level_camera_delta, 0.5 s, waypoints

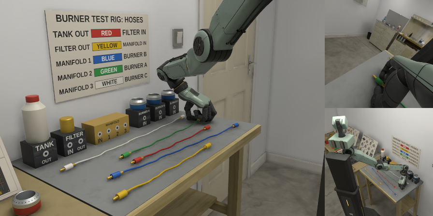R 155 386 1228, 7 99 14, 93 -1 -37, 15, tips 23 33 128, 23 81 130, 8 53 90, -13 48 80. Base. Camera 383, -1 25 97, 100 2 0

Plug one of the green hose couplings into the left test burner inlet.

R501500500500501500492t500505501i501493500m500500500r500500500 B500500500
